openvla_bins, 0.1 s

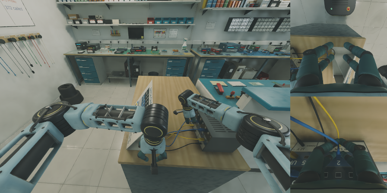R 308 171 685, 34 76 55, 3 -59 80, 0, tips 19 -2 130, 19 6 132, -19 11 130, -19 -12 130. L 26 232 400, 0 77 64, -100 -2 2, 23, tips 18 20 131, 19 -20 131, -19 -19 131, -19 20 131. Base. Camera 1467, 0 -80 -60

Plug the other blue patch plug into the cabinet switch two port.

128 128 128 128 128 128 0 128 116 136 128 142 143 128 140 140 128 116 140 128 128 128 128 128 128 53 128 128 128 128 128 128 128 128 128 128 128 128 128 128 128
